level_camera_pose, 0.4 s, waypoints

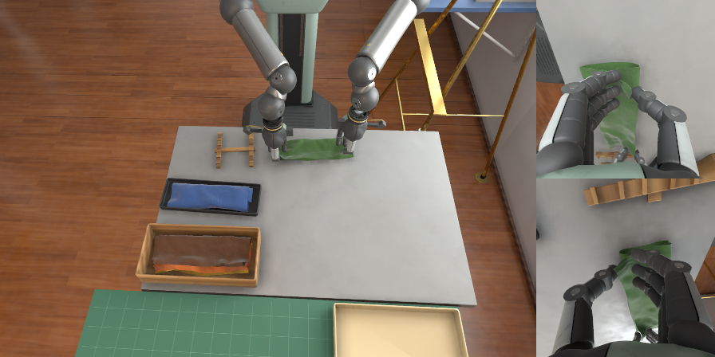R -8 1052 777, 6 100 4, 6 -4 100, 16, tips 0 -17 145, 23 16 146, 0 16 146, -23 16 146. L 220 1050 796, -9 100 3, -5 2 -100, 14, tips 0 17 145, 23 -15 147, 0 -15 146, -23 -15 147. Base. Camera 1870, -3 84 54, 100 4 0
R498763444506600504506496600016t500500500i500500500m500500500r500500500 L555762449491600503495502400014t500500500i500500500m500500500r500500500 B500500500

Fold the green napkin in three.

R498763442504600499506500600026t500493500i500505500m500506500r500506500 L555762447493600498495497400023t500505500i500495500m500495500r500495500
